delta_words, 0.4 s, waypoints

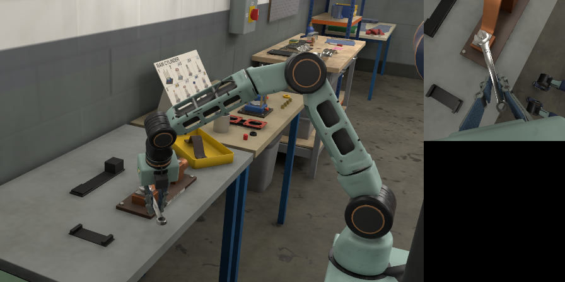R -112 637 1105, -6 93 37, 95 -6 31, 17. Base. Camera 704, 2 37 93, 100 -7 0

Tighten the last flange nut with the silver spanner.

R left 31 up 3 near 7 tipnear 1 cw 2 tipleft 4 close 16 B500500500
